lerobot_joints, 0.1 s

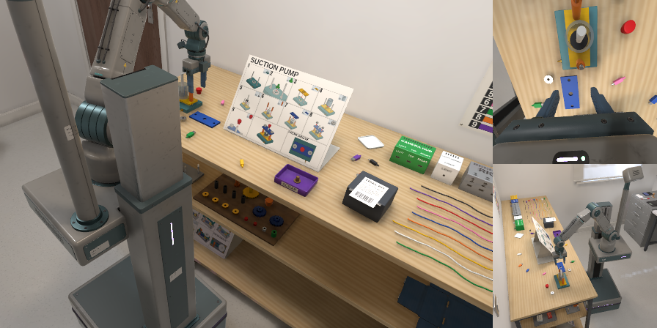R joints 67 30 -5 100 3 51 -79, 226 -485 123, 0 1 -100, 10 -100 -1, 61. Torso joints 503. Base. Camera -739 370 751, 49 -62 -62, -75 -66 7
{"j1.pos": 67.2, "j2.pos": 30.2, "j3.pos": -5.1, "j4.pos": 100.0, "j5.pos": 3.3, "j6.pos": 50.5, "j7.pos": -79.3, "grip.pos": 55, "t1.pos": 503.0, "forward.pos": 0.0, "left.pos": 0.0, "turn_left.pos": 0.0}

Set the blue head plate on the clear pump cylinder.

{"j1.pos": 71.0, "j2.pos": 31.9, "j3.pos": -4.9, "j4.pos": 106.3, "j5.pos": 4.0, "j6.pos": 42.5, "j7.pos": -83.8, "grip.pos": 63, "t1.pos": 503.0, "forward.pos": 0.0, "left.pos": 0.0, "turn_left.pos": 0.0}
